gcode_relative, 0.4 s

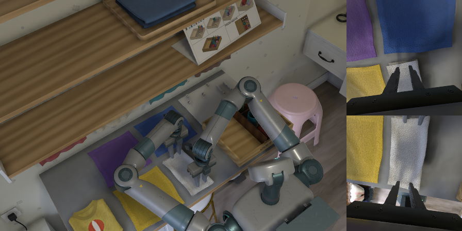R 372 96 46, 0 8 -100, 0 -100 -8, 32. L 574 101 45, 0 7 -100, 0 -100 -7, 32. Base. Camera -320 573 1588, 55 -30 -78, -57 -82 -8

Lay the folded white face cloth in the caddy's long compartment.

T1 G91 G1 X-1.1 Y-36.0 Z-12.4 A0.7 B0.1 C0.0 S31.9
T2 G91 G1 X0.3 Y-32.6 Z-11.5 A0.0 B-0.2 C-0.1 S31.9
